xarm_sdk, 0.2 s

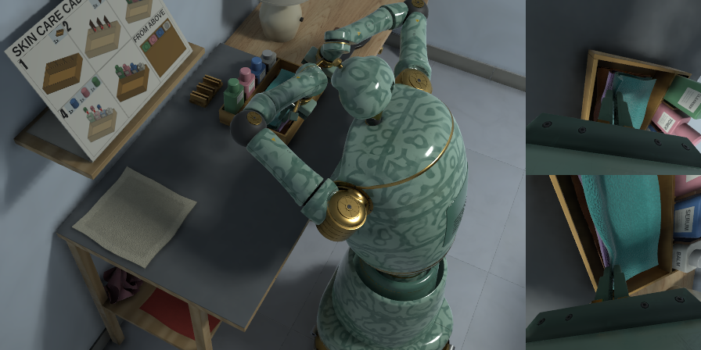R 470 -286 66, 37 1 -93, 93 0 37, 4. L 472 -111 68, 37 -1 -93, 93 0 37, 5. Base. Camera -75 1078 1481, 28 -54 -79, -88 -47 1
right.set_servo_cartesian([470.1, -286.3, 66.3, 158.5, -0.6, 90.2])
right.set_gripper_position(34)
left.set_servo_cartesian([471.7, -110.7, 67.9, 158.1, 0.3, 89.9])
left.set_gripper_position(35)
base.move(0.0, 0.0, 0.0)

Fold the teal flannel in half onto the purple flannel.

right.set_servo_cartesian([469.7, -286.3, 66.6, 158.4, -0.6, 90.2])
right.set_gripper_position(0)
left.set_servo_cartesian([471.7, -110.6, 68.0, 157.4, 0.3, 89.9])
left.set_gripper_position(0)
base.move(-0.1, 0.0, 0.0)
